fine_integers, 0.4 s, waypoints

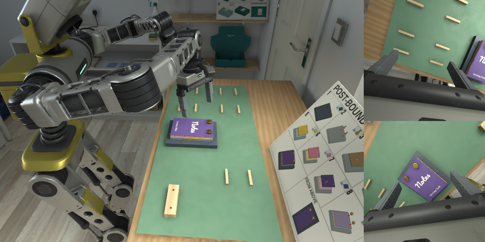R 477 -76 161, 12 -12 -98, -73 -68 -1, 110. L 443 214 157, 34 0 -94, -2 -100 0, 110. Base. Camera 394 -793 615, 3 81 -58, 100 -5 -2
47662,-7625,16057,28127,-12241,2512,11000,44303,21403,15656,-30931,320,-5475,11000,0,0,0

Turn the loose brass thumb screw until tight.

43819,-12245,16008,31078,147,4805,11000,44289,21392,15671,-30920,318,-5480,11000,-48,-3,2
